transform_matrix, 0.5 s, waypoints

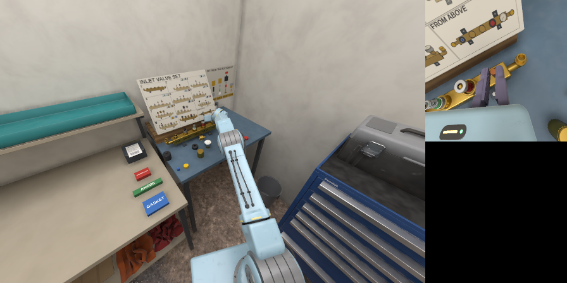R 935 -47 945, 86 4 -51, 5 -100 0, 10. Head -13 38. Camera 24 165 1460, 76 -18 -62, -23 -97 0
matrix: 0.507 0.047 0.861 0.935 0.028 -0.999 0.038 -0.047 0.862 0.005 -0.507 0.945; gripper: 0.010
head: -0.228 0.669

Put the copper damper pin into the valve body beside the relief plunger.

matrix: 0.502 0.046 0.863 0.948 0.028 -0.999 0.037 -0.043 0.864 0.006 -0.503 0.935; gripper: 0.000
head: -0.228 0.666
